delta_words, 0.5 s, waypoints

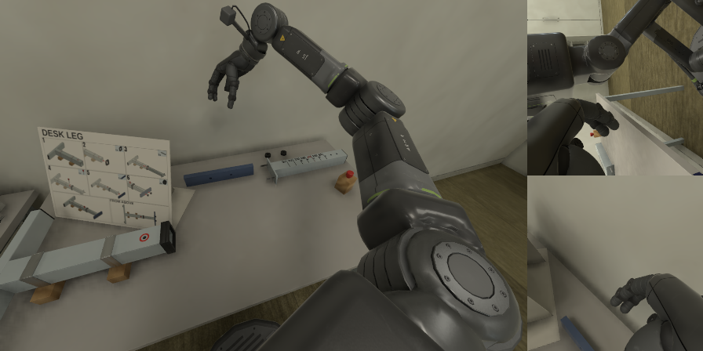R -118 233 555, -27 90 -35, -68 8 73, 76, tips 15 2 125, 24 93 125, 7 93 125, -10 41 66, -22 39 59. L -434 405 -159, 16 66 74, -98 -1 22, 81, tips 15 2 124, 23 -94 125, 6 -95 125, -10 -41 66, -22 -40 59. Base. Head -37 42. Camera 578, 2 70 71, 100 -3 0

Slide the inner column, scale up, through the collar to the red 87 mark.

R right 146 down 126 away 53 tipaway 5 cw 14 tipright 2t500500500i500500500m500500500r500500500l500500500 L right 1 open 1t500501500i500499500m500499500r500500500l500500499 B500500500
